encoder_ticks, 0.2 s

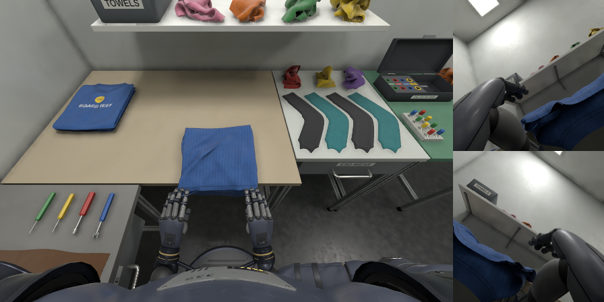R joints 9 34 -94 98 -105 -92 117, 327 -75 8, 95 14 -27, 27 4 96, 96, tips 15 -10 123, 21 105 125, 4 105 125, -12 105 122, -27 99 105. L joints -41 6 -12 100 3 53 -7, 326 136 9, 95 -15 -27, -26 4 -96, 96, tips 15 10 124, 21 -104 125, 4 -104 126, -13 -105 121, -28 -102 104. Torso joints 696. Base. Head 0 54. Camera 122 -1 598, 58 0 -81, 0 -100 0
2149,2430,980,3162,851,1001,3381,96,15,-10,123,21,105,125,4,105,125,-12,105,122,-27,99,105,1583,2115,1907,3189,2084,2648,1969,96,15,10,124,21,-104,125,4,-104,126,-13,-105,121,-28,-102,104,696,0,0,2048,2047,2667

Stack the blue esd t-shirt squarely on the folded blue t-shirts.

2157,2423,985,3140,859,1005,3397,96,15,-12,122,21,105,124,4,106,125,-12,107,122,-28,105,102,1610,2131,1889,3165,2116,2649,1947,96,15,12,123,21,-106,124,4,-106,125,-13,-107,121,-28,-104,102,696,0,0,2048,2047,2667
